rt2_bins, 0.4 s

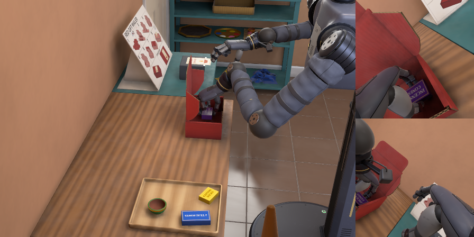R 440 -250 963, 53 21 -82, 76 30 57, 76, tips 15 1 124, 23 92 125, 6 92 125, -10 40 66, -21 39 59. L 481 -70 829, 0 -1 -100, -100 -3 0, 37, tips 15 -21 124, 24 -73 125, 6 -73 125, -10 -43 56, -22 -42 51. Base. Camera 361 1552 1763, 13 -85 -51, -99 -15 0

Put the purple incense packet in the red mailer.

0 128 128 128 128 128 128 55 128 128 128 128 128 128 128 128 128 128 128 128 128 128 128 127 128 123 128 128 128 197 128 128 128 128 128 128 128 128 128 128 128 128 128 128 128 128 128 128
